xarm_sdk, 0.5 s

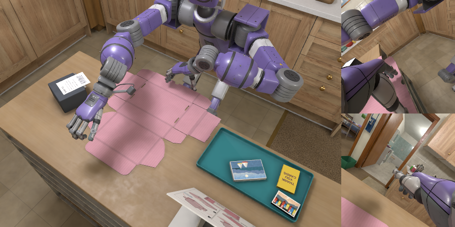R 816 -27 113, 34 0 -94, 94 1 34, 0, tips 64 97 79, 23 81 105, 5 86 112, -13 82 108. L 382 56 33, 0 0 -100, 0 100 0, 96, tips 15 12 123, 21 -106 124, 4 -106 125, -13 -107 122. Base. Camera 1086 476 864, -51 -35 -79, -56 83 0
right.set_servo_cartesian([816.4, -26.8, 112.6, 159.9, 0.3, 90.4])
right.set_gripper_position(0)
right.move_thumb(63.6, 97.2, 78.9)
right.move_index(23.2, 81.2, 105.3)
right.move_middle(4.8, 86.3, 112.5)
right.move_ring(-13.3, 81.9, 108.1)
left.set_servo_cartesian([381.7, 56.4, 33.4, 180.0, 0.2, -180.0])
left.set_gripper_position(850)
left.move_thumb(15.0, 12.1, 123.0)
left.move_index(21.1, -106.0, 124.1)
left.move_middle(3.8, -106.0, 125.5)
left.move_ring(-12.5, -106.9, 121.5)
base.move(0.0, 0.0, 0.0)

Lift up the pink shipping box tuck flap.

right.set_servo_cartesian([820.7, -21.1, 99.3, 159.9, 0.3, 90.4])
right.move_thumb(64.2, 95.8, 80.0)
right.move_index(23.2, 80.0, 104.7)
right.move_middle(4.7, 83.9, 110.7)
right.move_ring(-13.3, 77.9, 106.1)
left.set_servo_cartesian([382.3, 60.8, 25.4, 180.0, 0.2, -180.0])
left.move_thumb(15.1, 12.0, 123.1)
left.move_index(21.1, -105.7, 124.2)
left.move_middle(3.8, -106.2, 125.5)
